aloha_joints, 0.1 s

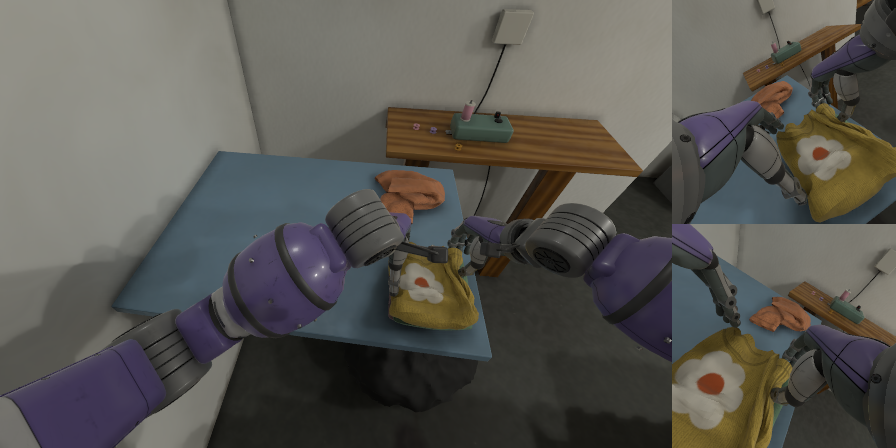R joints 65 54 -60 109 42 -55 49, 513 -177 73, -2 16 -99, 99 14 0, 37, tips 15 21 124, 21 73 125, 4 73 125, -13 73 122. L joints 55 12 -50 110 13 -87 53, 471 -58 104, -3 -20 -98, -99 14 0, 96, tips 15 10 124, 21 -104 125, 4 -104 125, -12 -105 122. Torso joints 459. Base. Head 8 48. Camera 152 11 544, 66 9 -74, 14 -99 0
[0.960, 0.211, -0.877, 1.928, 0.231, -1.524, 0.921, 1.00, 0.015, 0.010, 0.124, 0.021, -0.104, 0.125, 0.004, -0.104, 0.125, -0.012, -0.105, 0.122, 1.138, 0.950, -1.045, 1.894, 0.736, -0.960, 0.862, 0.38, 0.015, 0.021, 0.124, 0.021, 0.073, 0.125, 0.004, 0.073, 0.125, -0.013, 0.073, 0.122, 0.459, 0.000, 0.000, 0.000, 0.139, 0.836]

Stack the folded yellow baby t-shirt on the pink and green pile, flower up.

[0.954, 0.211, -0.875, 1.920, 0.238, -1.508, 0.916, 1.00, 0.015, 0.011, 0.124, 0.021, -0.104, 0.125, 0.004, -0.104, 0.125, -0.012, -0.105, 0.122, 1.138, 0.948, -1.049, 1.892, 0.731, -0.961, 0.857, 0.38, 0.015, 0.021, 0.124, 0.021, 0.073, 0.125, 0.004, 0.072, 0.125, -0.013, 0.072, 0.122, 0.459, 0.000, 0.000, 0.000, 0.139, 0.836]
